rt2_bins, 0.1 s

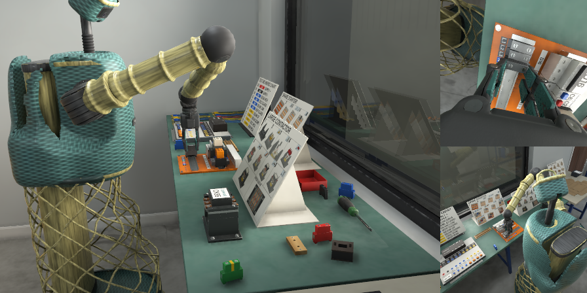R 426 91 73, 0 1 -100, 99 10 0, 36. Base. Camera 498 -1692 565, 3 96 -27, 100 -4 -3

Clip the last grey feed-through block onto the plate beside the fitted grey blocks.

0 128 128 125 128 128 128 196 128 128 128
